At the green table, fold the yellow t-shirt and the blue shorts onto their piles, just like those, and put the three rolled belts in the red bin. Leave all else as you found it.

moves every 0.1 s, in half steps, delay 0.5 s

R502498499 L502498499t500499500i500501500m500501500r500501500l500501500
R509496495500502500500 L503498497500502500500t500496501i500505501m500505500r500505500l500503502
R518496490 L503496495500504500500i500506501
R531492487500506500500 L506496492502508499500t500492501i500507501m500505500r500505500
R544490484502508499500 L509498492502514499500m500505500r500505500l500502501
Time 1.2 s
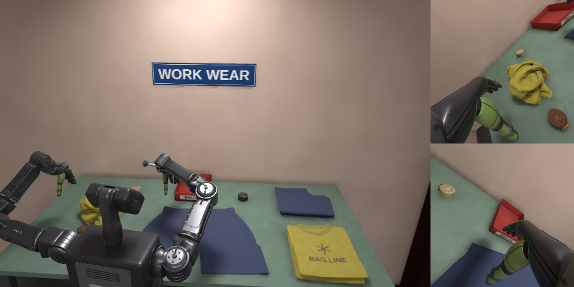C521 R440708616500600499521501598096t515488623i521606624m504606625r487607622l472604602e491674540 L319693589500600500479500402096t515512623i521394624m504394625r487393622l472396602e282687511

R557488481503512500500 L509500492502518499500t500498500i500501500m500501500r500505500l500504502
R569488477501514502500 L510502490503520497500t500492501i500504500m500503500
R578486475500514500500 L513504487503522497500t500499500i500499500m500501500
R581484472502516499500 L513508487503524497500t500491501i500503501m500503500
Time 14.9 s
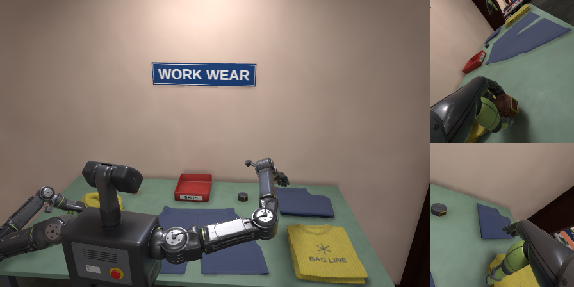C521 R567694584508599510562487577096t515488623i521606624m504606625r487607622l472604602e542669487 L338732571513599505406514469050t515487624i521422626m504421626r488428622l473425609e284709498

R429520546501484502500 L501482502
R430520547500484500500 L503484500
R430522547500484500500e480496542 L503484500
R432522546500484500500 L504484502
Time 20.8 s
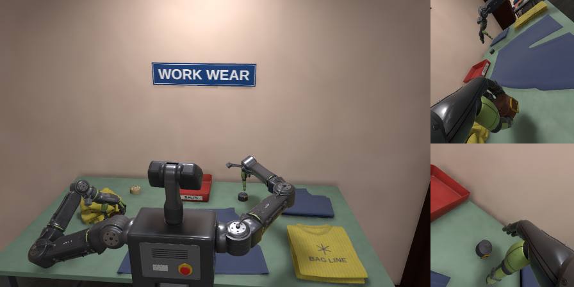C521 R541714639501599514509486599096t515488623i521606624m504606625r487607622l472604602e571673538 L381720567513599506411514457050t515487624i521422626m504421626r488428622l473425609e336710494

R499508506500504500500t500499499i500499499m500495500l500498501 L536494543502488499500
R499508506500506500500t500504500i500498500l500499501 L537494545503486497500
R499508506t500517501i500491501m500494500 L534494544503486497500e496460529
R501508504500504500500t500504500i500498500m500499500 L535494546503486497500e510504546
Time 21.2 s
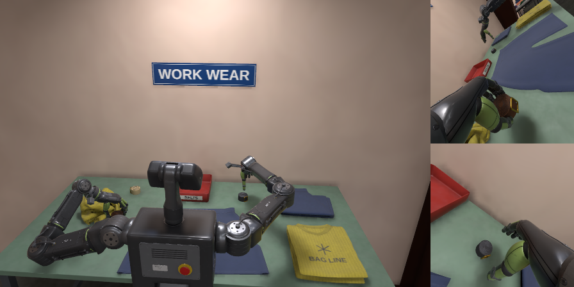C521 R541715640502599514510486599087t515498625i521599626m504601625r488599622l472599605e570673539 L384720571513599507412515454050t515487624i521422626m504421626r488428622l473425609e334706496

R501510507501506502500t500495499i500501499 L542494554503484497500
R499512508501508502500t500489499i500504499 L551496559503482497500
R499512508500506500500 L554494562503480497500
R501514507500506500500 L554494559503480497500
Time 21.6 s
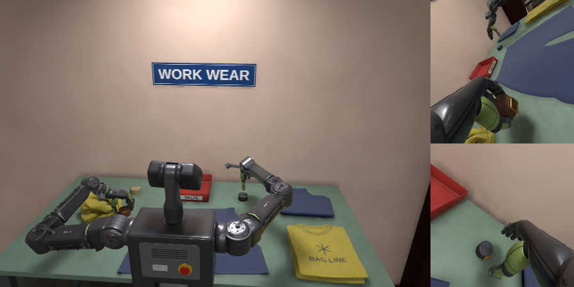C521 R541717641502599513514486598078t515502625i521595626m504595625r488595622l472596607e569674541 L391719581513599509417516446050t515487624i521422626m504421626r488428622l473425609e332695502

R501514507500508500500 L556494558504482499500
R501512507500508500500 L556494558504482499500
R501512507502506499500 L554496559503482497500
R501514504502506499500 L556496558503482497500
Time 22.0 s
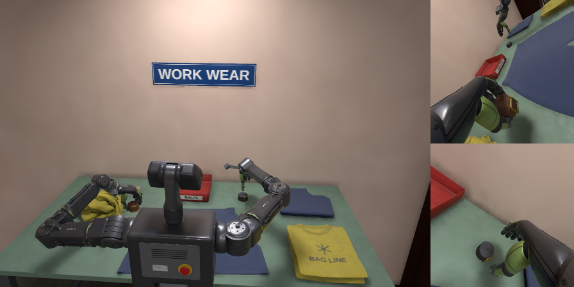C521 R541720643502599514518486597078t515501625i521594625m504594625r488595622l472594607e566675542 L400719593514598511424518437050t515487624i521422626m504421626r488428622l473425609e339705517

R500514503500506500500 L558496558504484499500
R501514504500508500500 L558496558504484499500
R501514504500508500500 L561498558504486499500
R500514503500506500500 L564498559504486499500
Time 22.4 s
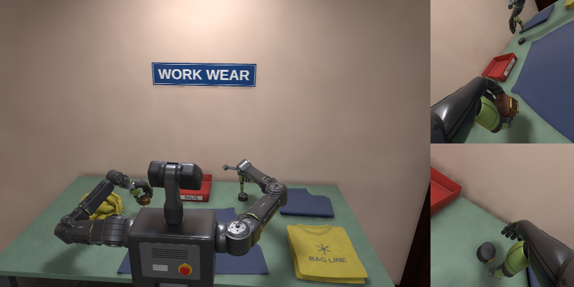C521 R541723645503599513523486596080t515499624i521594625m504594625r488595622l472594607e564676544 L412719606513598515434520428050t515487624i521422626m504421626r488428622l473425609e349710532

R500512503500504500500 L565498560506486498500
R501514502500504500500 L567500559506486498500
R501514502 L566500557503486497500
R501514502 L566500557503486497500
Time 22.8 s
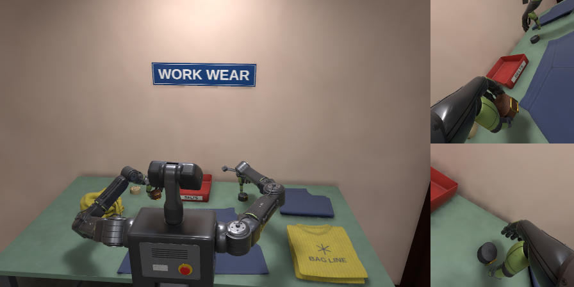C521 R541727647504599513528486595080t515499624i521594625m504594625r488595622l472594607e562678546 L424719620512598518443522421050t515487624i521422626m504421626r488428622l473425609e362712544

R500514500 L564502556504484499500
R500516500 L562504553504484499500
R498516501 L560504551504486499500
R498516501 L556506549506486498500
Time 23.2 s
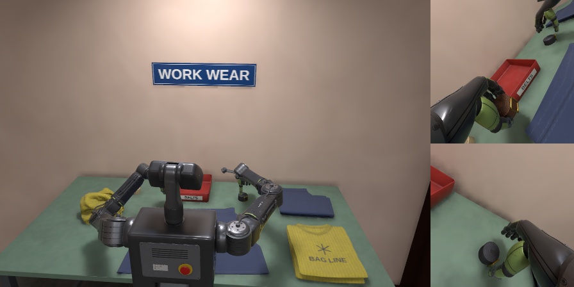C521 R541730648505599513531486594080t515499624i521594625m504594625r488595622l472594607e560679547 L438719633512597521451524416050t515487624i521422626m504421626r488428622l473425609e377712554

R500516500 L550508545505486496500e562478519
R500514500 L544510541503486497500e558474514
R500514500 L539516541503488497500
R500516500 L534528534503492497500
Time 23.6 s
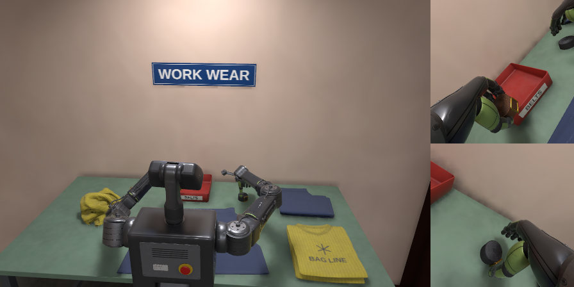C521 R541734649505599513531486594080t515499624i521594625m504594625r488595622l472594607e559681547 L452720645510597524461526412050t515487624i521422626m504421626r488428622l473425609e393709561

R499516498 L522546526
R496512498 L513556515
R496508498 L502552506
R499506498 L499540498
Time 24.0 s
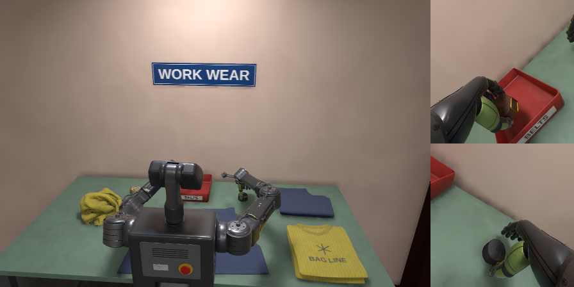C521 R541738649505599513531486594080t515499624i521594625m504594625r488595622l472594607e559683548 L464722656508596527470528409050t515487624i521422626m504421626r488428622l473425609e406704564

R499504498 L496530498
L496522498
R497498497 L497510497
R499498496
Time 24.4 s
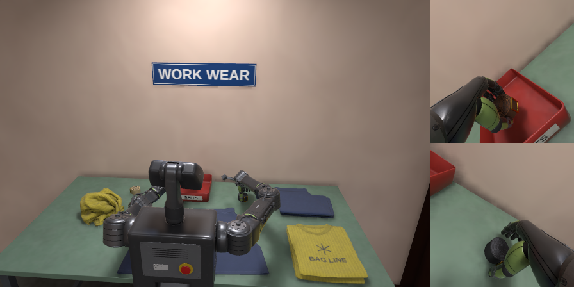C521 R542742650505599513531486594080t515499624i521594625m504594625r488595622l472594607e558685548 L469733661508596528473529408050t515487624i521422626m504421626r488428622l473425609e413706564

hold
hold
Lt502484498m500508498
hold
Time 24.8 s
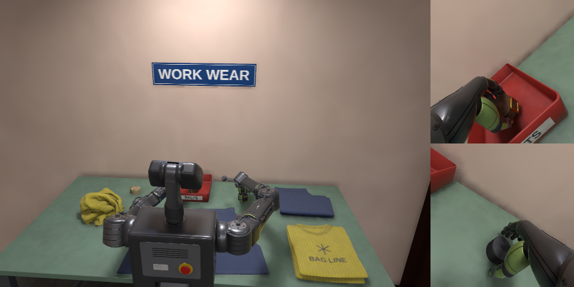C521 R542743650505599513531486594080t515499624i521594625m504594625r488595622l472594607e558685548 L468739661509596528473529408050t515487624i521422626m504421626r488428622l473425609e413708563

R496496498 L495496497
R493496498
hold
Lt499484498m500507498
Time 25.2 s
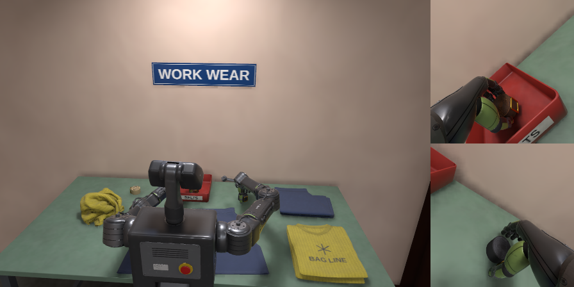C521 R542743649505599513531486594080t515499624i521594625m504594625r488595622l472594607e558685548 L468739661509596528473529408050t515487624i521422626m504421626r488428622l473425609e413708563

hold
hold
L497498497
L497502497
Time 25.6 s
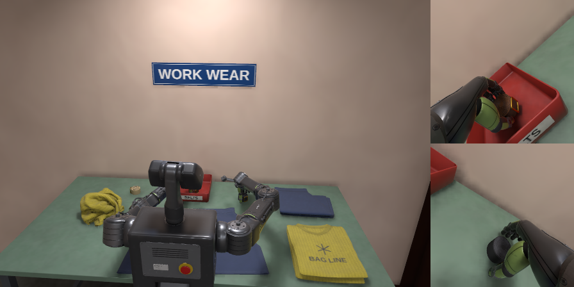C521 R541743650505599513531486594080t515499624i521594625m504594625r488595622l472594607e558685548 L468739661509596528473530408050t517487624i521422626m504422625r488428622l473425609e413708563

L497504497
L499504498
L500504497
L499504496
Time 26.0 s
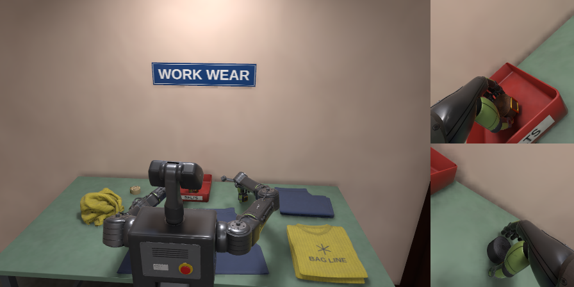C521 R541743650505599513531486594080t515499624i521594625m504594625r488595622l472594607e558685548 L468739661509596528473529408050t516487624i521422626m504422625r488428622l473425609e413708563

L499504496
L497502497
L499504498498498501500
L499504498
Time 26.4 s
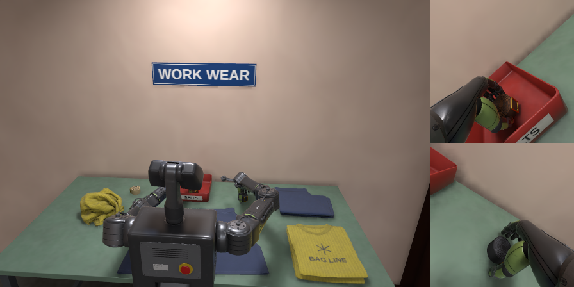C521 R541743650505599513531486594080t515499624i521594625m504594625r488595622l472594607e558685548 L468740661509596528473530408050t515487624i521422626m504422625r488428622l473425609e413709563

hold
L497500497
hold
Lt500483498i500509499
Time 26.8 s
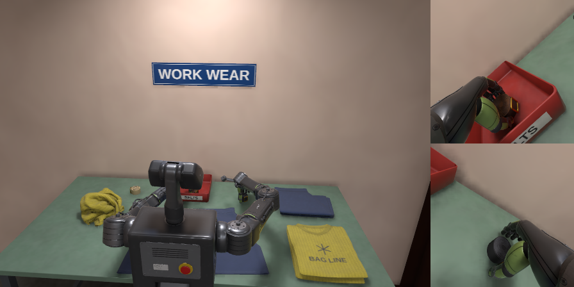C521 R541743650505599513531486594080t515499624i521594625m504594625r488595622l472594607e558685548 L468742661508596528473529408050t515487624i521422626m504422625r488428622l473425609e413709563

L497498497m501508498
hold
hold
hold
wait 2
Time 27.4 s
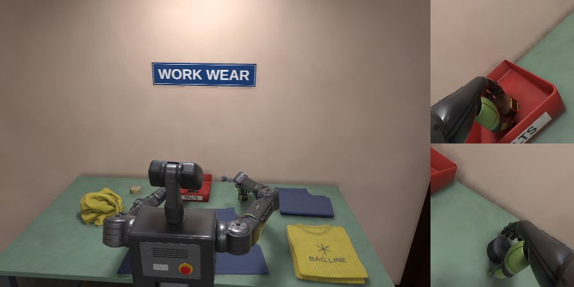C521 R541743650505599513531486594080t515499624i521594625m504594625r488595622l472594607e558685548 L468742661508596527473529408049t515486624i521422626m504421625r488428622l473425609e414709563

Rt500507500i500492500m500493500r500493500l500493502 Lt500488499i499506499m500506499
Rt500512500i500487500m500488500r500488500l500488502 Lt500497500i500502500m500502500
Ri500488500m500488500r500488500l500487501 Lt500501500i500499500m500499500r500499500l500499500
Rt500511500i500488500m500488500r500488500l500492499 Lt500503500i500497500m500497500r500496500l500496500
Rt500509500i500495500m500495500r500495500l500499499 Lt500505500i500494500m500495500r500493500l500493500
Rt500498500i500501500m500495500r500495500l500498500 Lt500508500i500491500m500491500r500487500l500486500
Rt500505500i500497500m500499500r500495500l500497500 Lt500505500i500493500m500493500r500488500
Rt501517498i500490499m500496499 Lt500502500i500497500m500497500
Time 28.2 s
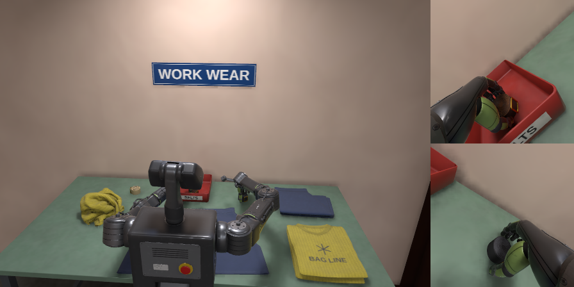C521 R541743650505599513531486594063t515507625i521584625m504586625r488586622l473584610e558685548 L468742661508596527473529408051t515487625i521422626m504421625r488428622l473425609e414709563

Rt502530494i500483498m500493498
Rt502531493i499484497m500492498
Rt502532492i499480496m500488497r500497500l500497500
Rl500496500
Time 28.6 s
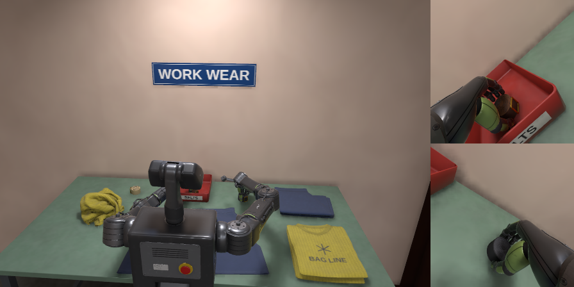C521 R541743650505599513531486594054t515511625i521580625m504579626r488578622l472579609e558685548 L468743661508596527473528408065t515493625i521414626m504414625r488418622l472413610e414709563

Rt502529493r500497500
Rt502527494i499481497
Rt502525495i499482497m501489498
R497494497t501522496i499485498m501491498 L499494498
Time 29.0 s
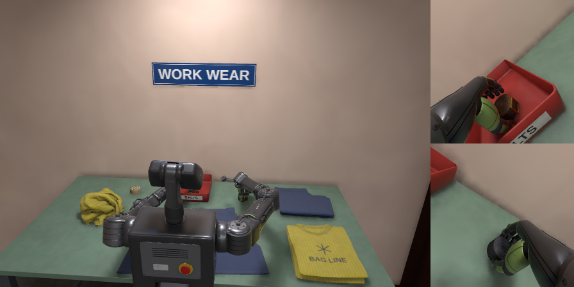C521 R541743650505599513531486594049t515515624i521579626m504579625r488574622l472576609e558685548 L468742661508596528473529408067t515494625i521412626m504412625r488412622l472410609e414709563

R497488497t501520496i499486498 L499488498
R499478496t501518497 L499478498502502499500
R499468496i500487498m501492499 L497468497
R496460495t501519497 L496460495
R495456494t501521497i500486498 L496452495
